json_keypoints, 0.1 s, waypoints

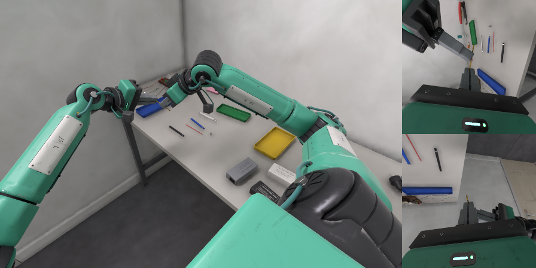R 599 -381 208, 67 24 -70, -34 94 0, 1. L 638 -361 216, 3 -92 -40, 29 39 -87, 2. Camera 115 -63 572, 53 -53 -66, -71 -71 0
{"right": {"points": [518.5, -409.1, 292.5, 602.6, -390.6, 208.3, 595.5, -370.5, 208.3]}, "left": {"points": [634.0, -251.3, 263.3, 641.1, -357.2, 206.2, 634.7, -365.7, 225.3]}}

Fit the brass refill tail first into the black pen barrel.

{"right": {"points": [519.0, -409.9, 292.8, 602.6, -390.3, 208.4, 595.9, -371.4, 208.5]}, "left": {"points": [633.7, -250.2, 263.7, 640.5, -356.5, 207.5, 634.7, -364.2, 224.9]}}
